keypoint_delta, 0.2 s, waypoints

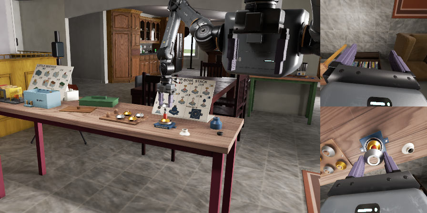R 40 355 1488, 0 100 0, 82 0 -58, 54. L 216 52 608, 0 100 0, 82 0 -57, 94. Base. Camera 487, 1 24 97, 100 -2 0

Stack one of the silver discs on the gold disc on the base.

R500510500504500497496500503 L500500500 B500500500
